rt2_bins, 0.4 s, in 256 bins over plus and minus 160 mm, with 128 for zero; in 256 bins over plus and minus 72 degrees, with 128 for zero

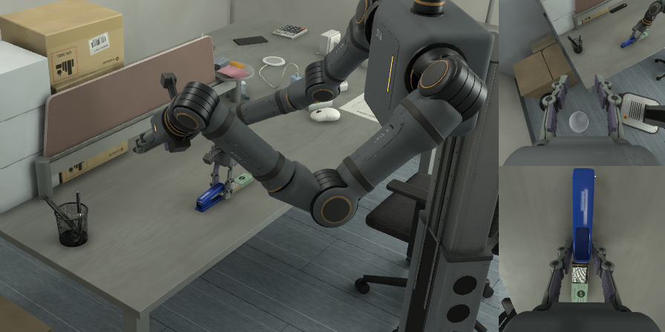R 400 -505 20, 10 10 -99, 72 -70 0, 33. L 608 83 500, 29 -67 -68, -94 -32 -9, 48. Camera 640 1387 1196, -15 -86 -49, -99 14 4

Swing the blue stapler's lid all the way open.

0 129 130 151 128 128 129 255 128 128 128 128 128 128 140
